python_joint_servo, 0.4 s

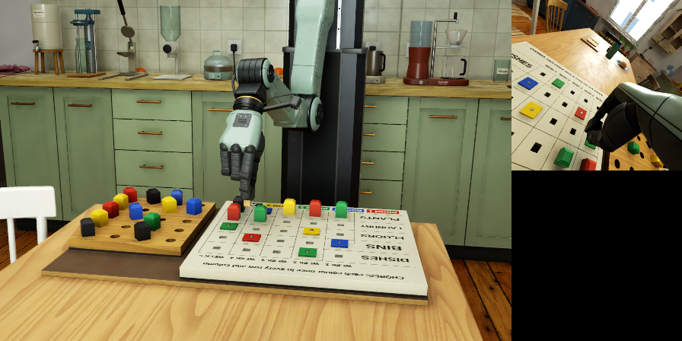R joints 10 10 109 6 -81 -8, 626 -57 122, 2 0 -100, 100 -1 2, 9, tips 19 36 149, 21 75 150, 8 54 76, -13 52 68. Torso joints 648. Camera 1775 248 463, -94 -23 -25, -24 97 1
arm.servo_j([0.176, 0.172, 1.899, 0.103, -1.409, -0.147])
arm.gripper.move(0.009)
arm.move_thumb(0.019, 0.036, 0.149)
arm.move_index(0.021, 0.075, 0.150)
arm.move_middle(0.008, 0.054, 0.076)
arm.move_ring(-0.013, 0.052, 0.068)
torso.move(0.648)

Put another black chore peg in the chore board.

arm.servo_j([0.055, 0.029, 2.032, 0.071, -1.398, -0.102])
arm.gripper.move(0.000)
arm.move_thumb(0.021, 0.052, 0.145)
arm.move_index(0.023, 0.060, 0.146)
